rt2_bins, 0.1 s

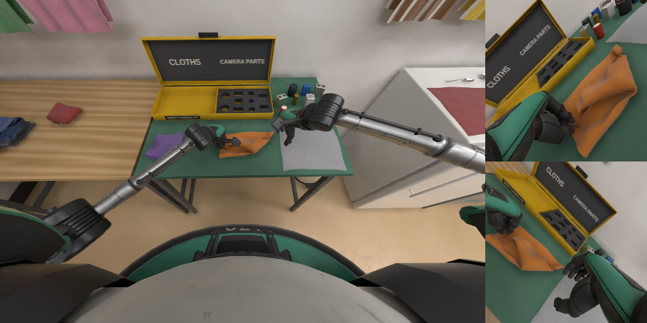R 454 -144 117, -1 0 -100, 97 24 -1, 47, tips 15 16 125, 21 78 125, 4 78 125, -12 79 121, -27 81 109. L 489 88 17, 6 0 -100, -98 17 -6, 0, tips 16 -37 125, 24 -51 126, 7 -49 126, -13 -47 122, -28 -49 109. Base. Head 0 57. Camera 89 0 567, 50 0 -87, 0 -100 0

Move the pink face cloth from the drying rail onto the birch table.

0 128 128 128 128 128 128 129 128 128 128 128 128 128 128 128 128 128 128 128 128 128 128 128 128 128 128 128 128 255 128 128 128 128 128 128 128 128 128 128 128 128 128 128 128 128 128 128 128 128
